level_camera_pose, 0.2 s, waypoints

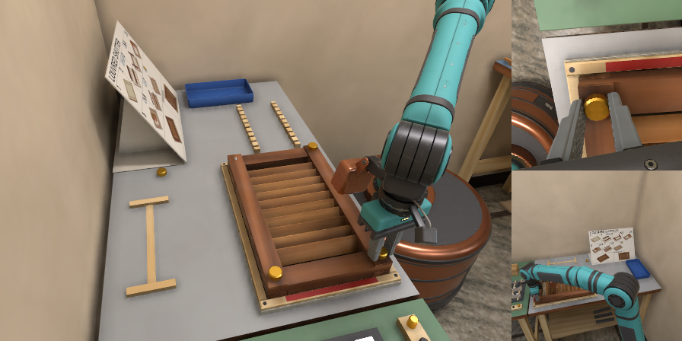R 244 540 446, 0 100 -1, -92 0 -38, 25. Camera 607, 1 62 78, 100 -2 0
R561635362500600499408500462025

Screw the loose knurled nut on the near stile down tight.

R561635362500600500400500493000
